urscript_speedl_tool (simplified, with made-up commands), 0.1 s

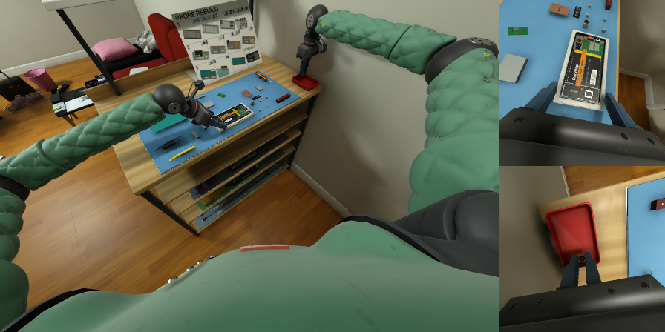R 277 445 880, 0 100 0, -78 0 -62, 13. L -132 466 536, 53 74 42, 62 0 -79, 87. Base. Camera 506, 0 83 55, 100 0 0

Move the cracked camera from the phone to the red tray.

right: speedl(in_tool([0.000, 0.000, 0.000, 0.00, 0.00, 0.00]), a=5)
right: rq_move(232)
left: speedl(in_tool([0.000, 0.000, 0.000, 0.00, 0.00, 0.00]), a=5)
left: rq_move(53)
set_base([0.000, 0.000, 0.00])
